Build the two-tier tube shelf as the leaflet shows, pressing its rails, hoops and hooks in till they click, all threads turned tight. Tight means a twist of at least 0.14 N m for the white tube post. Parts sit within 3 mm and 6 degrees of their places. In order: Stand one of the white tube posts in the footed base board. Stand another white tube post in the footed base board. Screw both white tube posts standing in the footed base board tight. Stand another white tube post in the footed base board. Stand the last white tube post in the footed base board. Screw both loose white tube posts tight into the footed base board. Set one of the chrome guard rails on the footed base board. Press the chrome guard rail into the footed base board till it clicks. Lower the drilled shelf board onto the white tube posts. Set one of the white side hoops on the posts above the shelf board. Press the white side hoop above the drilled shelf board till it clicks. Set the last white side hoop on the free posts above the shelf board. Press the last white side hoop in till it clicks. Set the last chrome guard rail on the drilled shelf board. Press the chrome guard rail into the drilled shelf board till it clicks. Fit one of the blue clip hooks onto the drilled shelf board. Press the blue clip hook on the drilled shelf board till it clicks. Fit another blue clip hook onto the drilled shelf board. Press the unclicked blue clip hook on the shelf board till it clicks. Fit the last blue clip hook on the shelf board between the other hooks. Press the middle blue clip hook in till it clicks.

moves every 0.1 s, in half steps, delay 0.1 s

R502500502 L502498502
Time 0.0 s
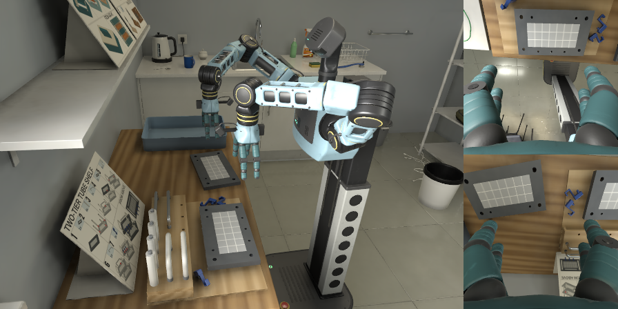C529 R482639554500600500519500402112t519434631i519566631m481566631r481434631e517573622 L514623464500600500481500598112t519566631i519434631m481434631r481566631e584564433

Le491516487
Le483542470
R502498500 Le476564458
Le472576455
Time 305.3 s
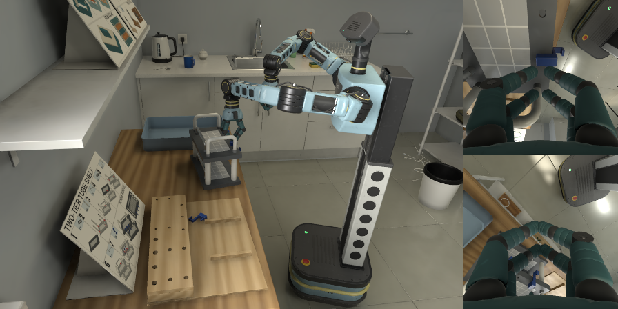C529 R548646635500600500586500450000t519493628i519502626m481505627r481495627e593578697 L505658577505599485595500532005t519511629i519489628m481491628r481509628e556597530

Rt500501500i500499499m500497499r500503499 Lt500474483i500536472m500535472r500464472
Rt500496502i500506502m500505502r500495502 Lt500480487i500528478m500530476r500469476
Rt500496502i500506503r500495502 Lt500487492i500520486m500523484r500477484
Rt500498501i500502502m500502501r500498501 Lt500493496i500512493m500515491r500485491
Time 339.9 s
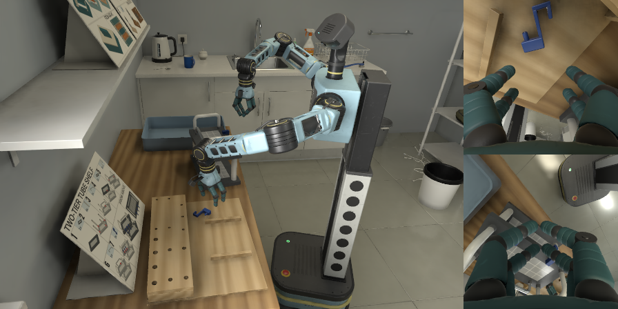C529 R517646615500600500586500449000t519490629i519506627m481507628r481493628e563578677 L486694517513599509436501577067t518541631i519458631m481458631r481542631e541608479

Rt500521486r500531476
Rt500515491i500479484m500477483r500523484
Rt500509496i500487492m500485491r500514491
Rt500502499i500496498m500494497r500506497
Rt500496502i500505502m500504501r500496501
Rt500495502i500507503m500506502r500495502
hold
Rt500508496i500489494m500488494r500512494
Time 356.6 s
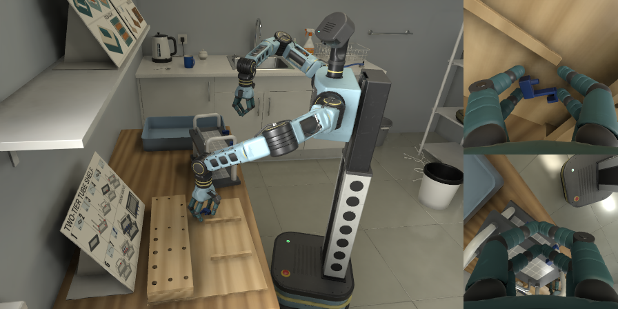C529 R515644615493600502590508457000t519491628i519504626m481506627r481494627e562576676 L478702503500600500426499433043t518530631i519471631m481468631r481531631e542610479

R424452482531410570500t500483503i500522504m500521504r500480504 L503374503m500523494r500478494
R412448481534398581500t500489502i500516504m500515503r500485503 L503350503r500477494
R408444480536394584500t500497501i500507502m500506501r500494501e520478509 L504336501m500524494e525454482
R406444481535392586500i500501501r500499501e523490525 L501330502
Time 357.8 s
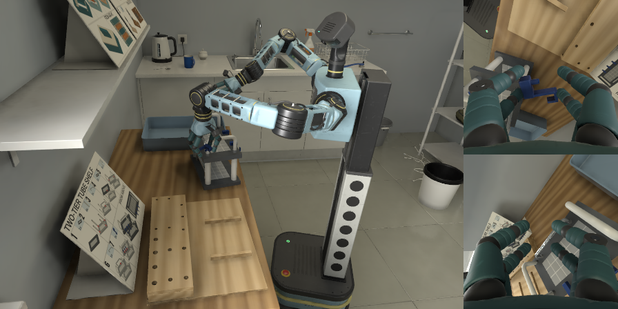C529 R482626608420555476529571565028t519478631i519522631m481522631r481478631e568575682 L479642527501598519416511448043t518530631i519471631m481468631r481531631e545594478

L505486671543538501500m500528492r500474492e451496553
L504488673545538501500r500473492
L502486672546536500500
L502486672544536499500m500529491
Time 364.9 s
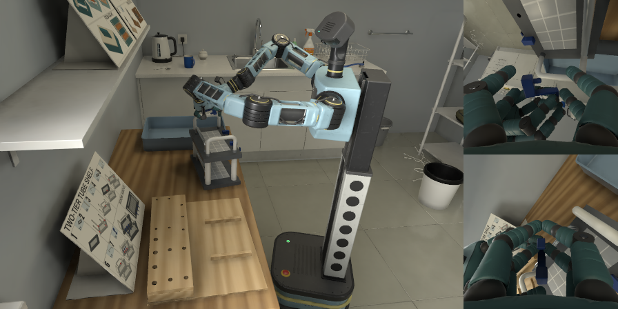C529 R473633605419553475527572564000t519495631i519508631m481510631r481491631e561580677 L479637594523573564403525506066t518541631i519459631m481460631r481538631e525600509

L496460453495502503500
L500450421485506509500e516466471
R511502499497510495500 L514456392471510515500r500501500e524452457
R526512494492532483500e489488470 L532472370455514521500
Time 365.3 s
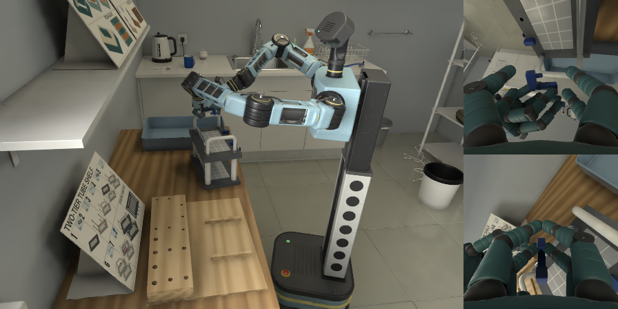C529 R473633605419553475527572564000t519495631i519508631m481510630r481491631e561580677 L478631586522576561403523507066t518541631i519459631m481459631r481541631e527596504

R544526491484558467500e478484449 L546488357443518527500
R561538487477584453500e468486425 L554500351437520529500
R572546486472600443500e462496416 L553504353436520531500
R578552485469610438500e462510416 L551506362439520529500
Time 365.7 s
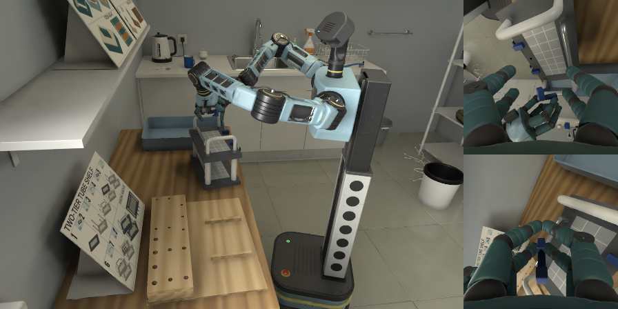C529 R480637604425566495558569543000t519495631i519508631m481510630r481491631e557578668 L485630562513593534401510511066t518541631i519459631m481459631r481541631e535588492

R582554486462612440500e464522431 L545504382446516525500
R584556489454612447500e472530456 L536504410456514517500
R583556491445612457500 L526502441470508513500
R582556495436612469500 L514500469482506506500
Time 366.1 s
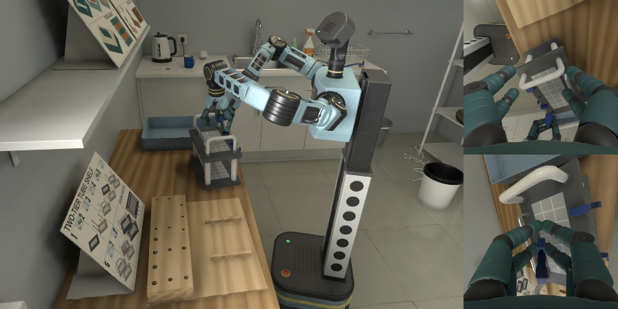C529 R493647602454588516586548483000t519495631i519508631m481510630r481491631e553581660 L491631543502600506402500518066t518541631i519459631m481459631r481541631e542587484

R582558497431614478500
R582558497429614486500
R575562497435604487500
R561570497449582491500
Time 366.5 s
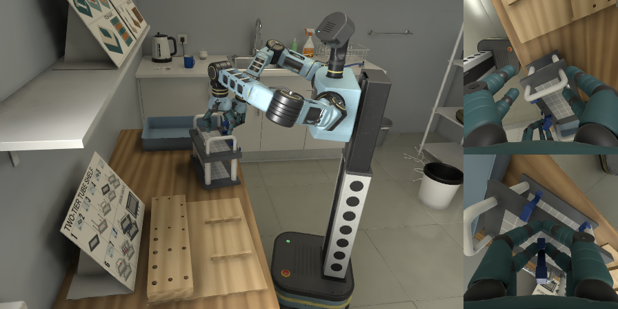C529 R506657601472596503559520422000t519495631i519508631m481510630r481491631e553587668 L492631540500600501402500520066t518541631i519459631m481459631r481541631e543587483

R544572499465554493500
R525568498480530497500e498532516
R513554499e495522503
hold
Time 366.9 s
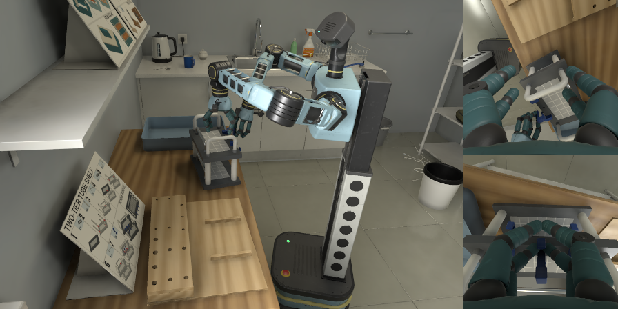C529 R513668600475596492532501405000t519495631i519508631m481510630r481491631e553593672 L492631540500600500402500520066t518541631i519459631m481459631r481541631e543587483

R504514501
hold
hold
hold
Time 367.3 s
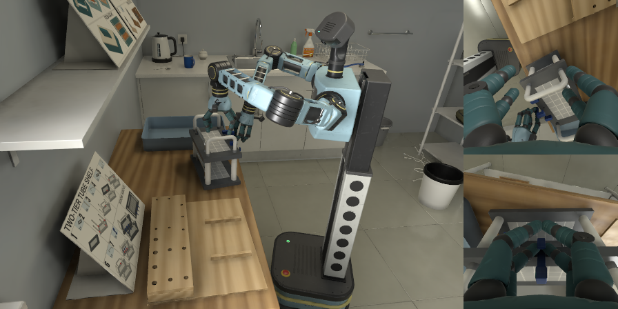C529 R513671600475596492531500405000t519495631i519508631m481510630r481491631e553593672 L492631540500600500402500520066t518541631i519459631m481459631r481541631e543586483

hold
hold
R501498502
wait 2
R501498502
R499502502499502502500
R494508498500504506500
R491514496501506511500
R493514494
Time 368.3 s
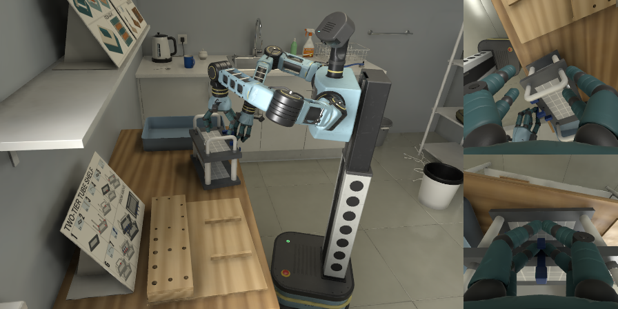C529 R512672600473596492530501405000t519495631i519508631m481510630r481491631e553594671 L492631540500600500402500520066t518541631i519459631m481459631r481541631e543586483

R497512497500504506500
R500512500
hold
R504506501
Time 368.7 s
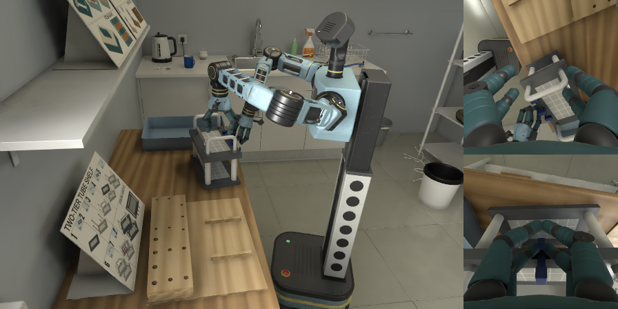C529 R511674599470595493528502404000t519495631i519508631m481510630r481491631e552595670 L492631540500600500402500520066t518541631i519459631m481459631r481541631e543586483

hold
hold
hold
R501502502
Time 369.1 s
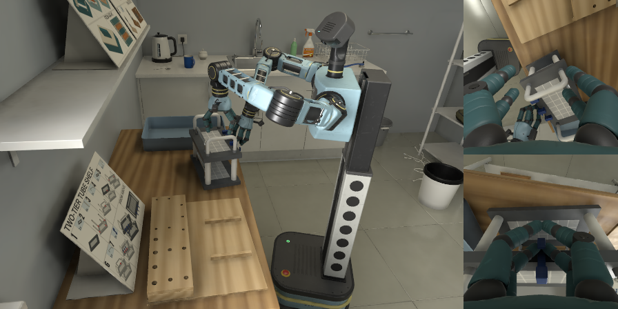C529 R511675599470595493528502404000t519495631i519508631m481510630r481492631e552595670 L492631540500600500402500520066t518541631i519459631m481459631r481541631e543586483

R501504502499500498500
R501508502
R501508502499500498500t500501499
R501506502499500498500t500497499i500501499m500499499r500501499
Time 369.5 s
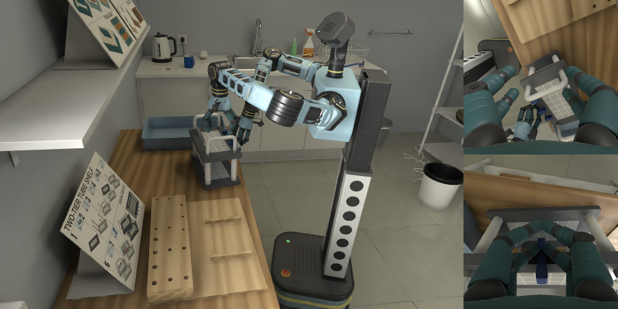C529 R511676599471595493528501404000t519495631i519508631m481510630r481492631e552595670 L492631540500600500402500520066t518541631i519459631m481459631r481541631e543586483

Rt500490500i500507500m500505500r500495500
Rt500486501i500512501m500508501r500490501
Ri500510501m500508501r500490501
Rm500507500r500494500
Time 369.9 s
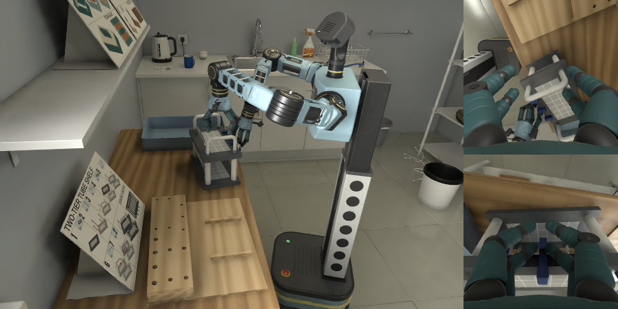C529 R511676599472596492528501404019t519482631i519518631m481516631r481484631e552596670 L492631540500600500402500520066t518541631i519459631m481459631r481541631e543586483

Ri500502500m500503500
hold
R503496503
R505478503t500501500
R508454502i500499500
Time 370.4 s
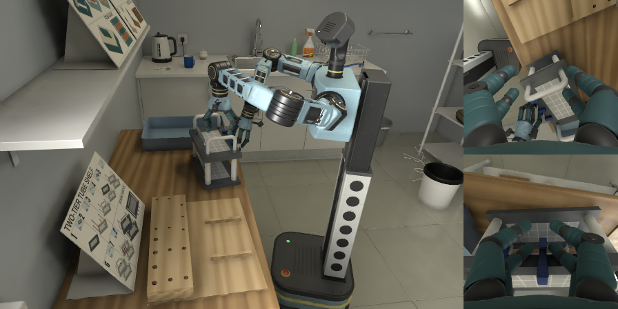C529 R511676599472596492528501404023t519480631i519519631m481519631r481482631e552596671 L492631540500600500402500520066t518541631i519459631m481459631r481541631e543586483

R508424502500494500500
R506408502500482500500t500506500i500495500m500495500r500505500
R497412495503452497500i500495500
R486432490505420495500t500506500i500495500m500495500
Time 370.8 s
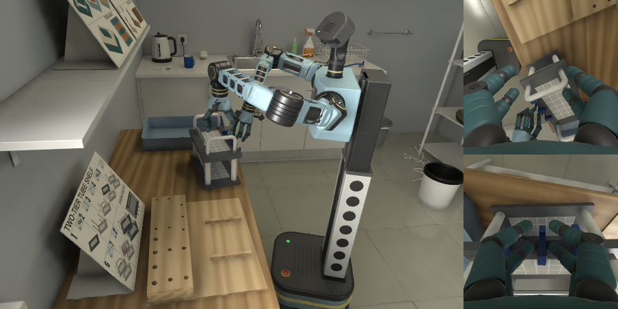C529 R512664599472596491533501406017t519484631i519517631m481517631r481484631e555591673 L492631540500600500402500520066t518541631i519459631m481459631r481541631e543586483

R475460483506394491500t500506500i500495500m500495500r500505500
R468482481508382492500t500506500i500495500m500495500r500505500
R464496478508376494500t500506500i500495500m500495500r500505500
R464500478509374496500t500505500i500495500m500495500r500505500
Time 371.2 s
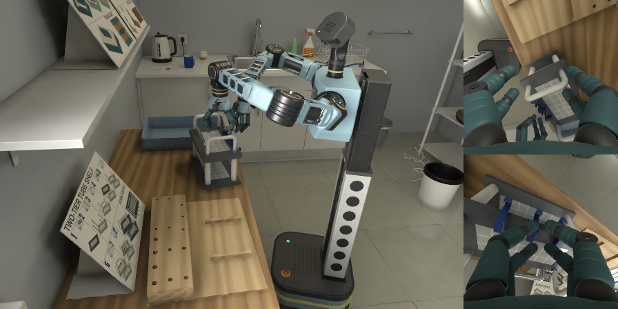C529 R508658596485597482579501438004t519492631i519511631m481511631r481489631e553594672 L492631540500600500402500520066t518541631i519459631m481459631r481541631e543586483

R467502477509374496500i500495500m500495500r500505500
R471502478509378498500i500495500m500495500r500505500
R476502481508396500500t500504498i500495498m500497499r500503499
R481502485506420502500t500505498i500494497m500495498r500505498
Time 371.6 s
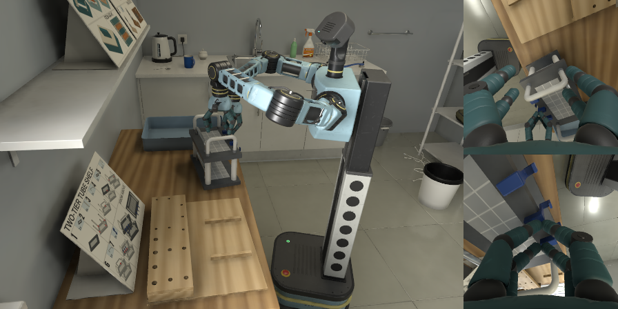C529 R502658593501598482600500503000t519494632i519508632m481507632r481493632e548599662 L492631540500600500402500520066t518541631i519459631m481459631r481541631e543586483

R489500493504450501500
Ri500494497
Rt500504498m500495498r500505498
hold
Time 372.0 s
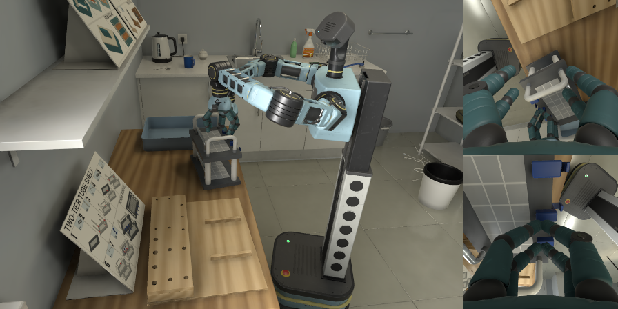C529 R500658591505599485595499532000t519495631i519508631m481507631r481494631e547600658 L492631540500600500402500520066t518541631i519459631m481459631r481541631e543586483

hold
hold
R502512501
R502524501t500503499i500495498
R502530501
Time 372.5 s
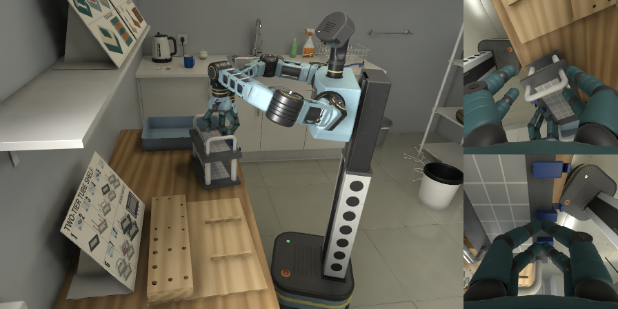C529 R500659591505599485595500532000t519495631i519508631m481507631r481494631e547601658 L492631540500600500402500520066t518541631i519459631m481459631r481541631e543586483

R502526501
R504522501t500503498
R504526501t500513493i500479489m500480489r500520489
R502530501t500523485i500466475m500466475r500533475
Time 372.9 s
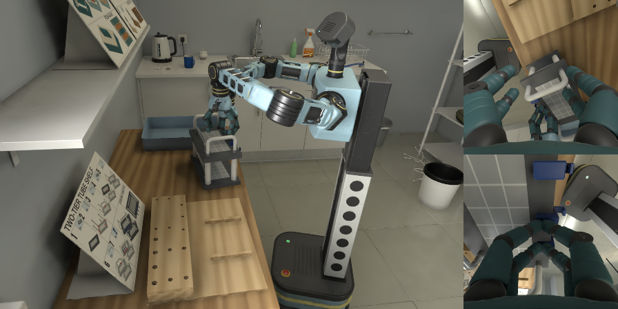C529 R500662591504599486595500532000t519495631i519507631m481507631r481494631e547602658 L492631540500600500402500520066t518541631i519459631m481459631r481541631e543586483

R502534501t500528480i500460467m500461466r500539466
R499536502
R498536501
R498532501m500462467
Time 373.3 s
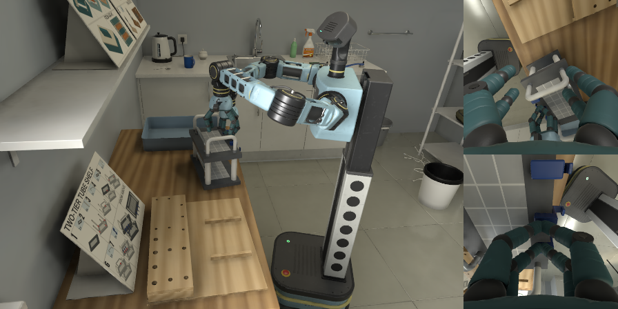C529 R501662591504599487595501531000t519497629i519506629m481505630r481496630e547602657 L493631540500600500402500520066t518541631i519459631m481459631r481541631e542586483

R498526501
R498514501
R499502502
R499490502
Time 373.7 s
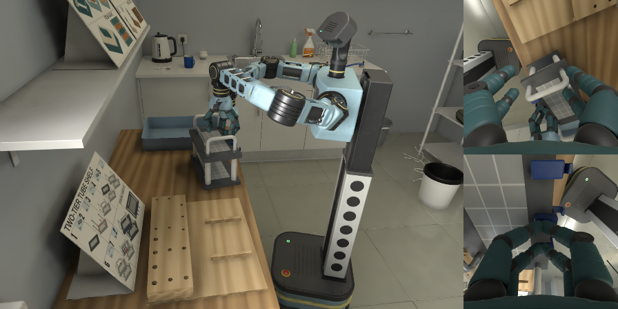C529 R501662591504599487595500531000t519497629i519506629m481505630r481496630e547602657 L493631540500600500402500520066t518541631i519459631m481459631r481541631e542587483

R499480502
R502474501i500460468
R506472502498500501500
hold
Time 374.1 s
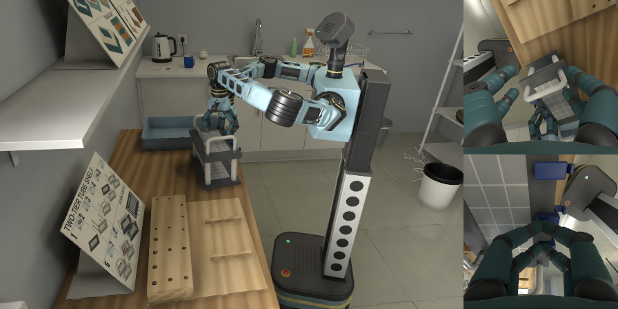C529 R500660591505599486595500532000t519497629i519506630m481505630r481496630e547601658 L491631540500600500402500520066t518541631i519459631m481459631r481541631e543587483

R504490501i500460467
hold
hold
Rt500522486i500466475m500468475r500532475
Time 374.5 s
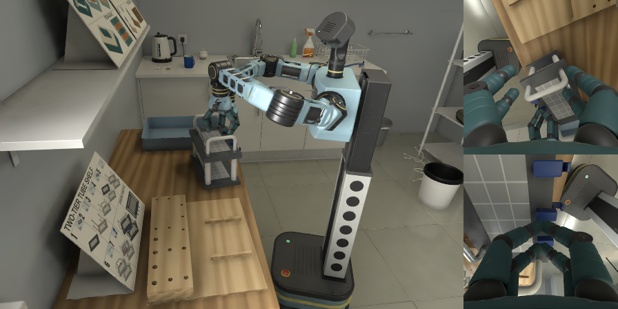C529 R500658591505599485595500531000t519497629i519506630m481505630r481496630e547600658 L492631540500600500402500520066t518541631i519459631m481459631r481541631e543586483

Rt500516491i500474483m500475483r500525483
Rt500510495i500482490m500484490r500516490
Rt500503498i500492496m500494496r500506496
R505500503t500499500i500498499m500500499r500500499
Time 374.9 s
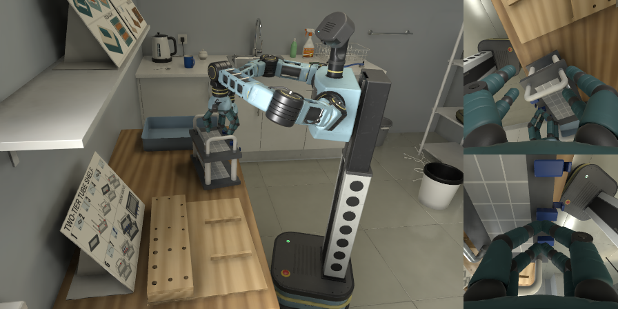C529 R500658591505599485595500531000t519495630i519506630m481506630r481495630e547600658 L492631540500600500402500520066t518541631i519459631m481459631r481541631e543586483

Ri500499499m500500499r500500499
hold
hold
R502476507m500498499
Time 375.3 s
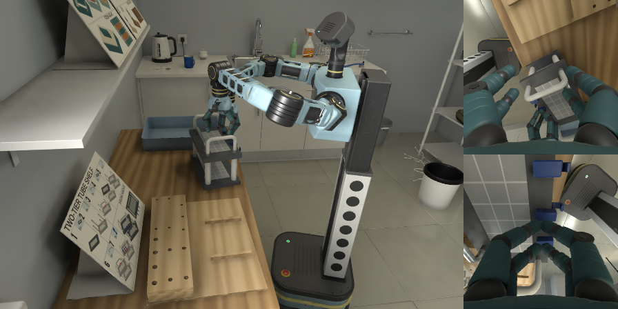C529 R500658591505599485595500531000t519494630i519508630m481507630r481493630e547600658 L492631540500600500402500520066t518541631i519459631m481459631r481541631e543586483

R504456518e508472510
R507448553t500495500i500504500m500504500r500495500e515472539
R510458596t500483501i500515501m500515501r500484501e525480571
R513472634t500477501i500522501m500522501r500478501e537490596
